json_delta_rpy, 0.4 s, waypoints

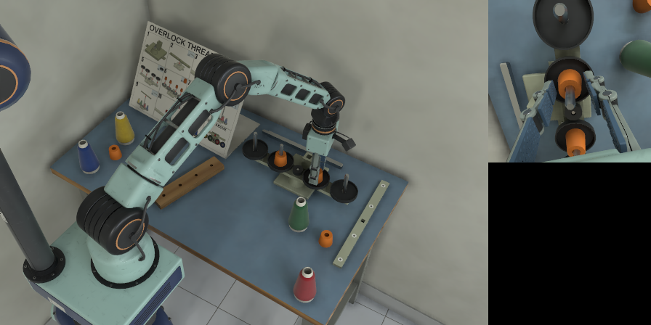R 615 -173 856, 0 0 -100, -98 -18 0, 47. Base. Camera -353 -582 2083, 54 37 -75, 56 -83 -1

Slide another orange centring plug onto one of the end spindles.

{"arm": {"position": {"x": -10.0, "y": -8.8, "z": 81.7}, "rotation": {"roll": 0.0, "pitch": 0.2, "yaw": 1.5}}, "base": {"forward": 0.1, "left": 0.0, "turn_left": 0.0}}
